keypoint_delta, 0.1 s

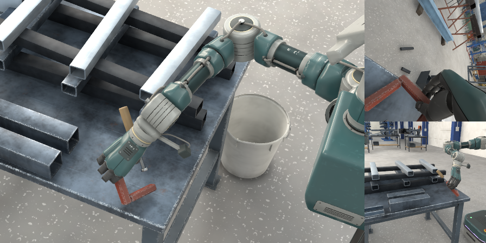R -64 1169 906, -26 91 33, -57 13 -81, 13, tips 20 32 124, 18 62 126, 4 58 124, -12 54 120, -28 56 109. Camera 1923, 6 73 68, 100 -9 0

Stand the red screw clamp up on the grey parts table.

R516498500473483514485481535t497535483i502475490m500492497r500500500l500500500
